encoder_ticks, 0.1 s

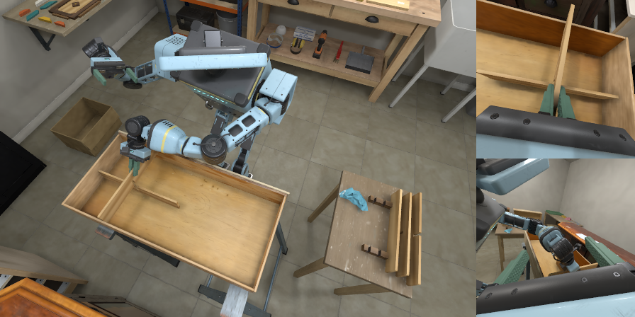R joints 44 54 38 130 -50 72 -43, 352 -291 437, 36 93 -7, 85 -29 43, 110. L joints 114 -14 -83 70 -137 95 85, 574 -147 182, 61 6 -79, 10 -100 0, 9. Torso joints 360. Base. Camera 786 445 1093, -46 -23 -86, -48 88 2
2551,2658,2483,3525,1476,2872,1554,110,3339,1884,1109,2848,487,3126,3020,9,360,0,0,2048

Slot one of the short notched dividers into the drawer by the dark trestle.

2551,2659,2481,3525,1475,2871,1554,110,3334,1887,1100,2855,473,3133,3042,0,360,0,0,2048
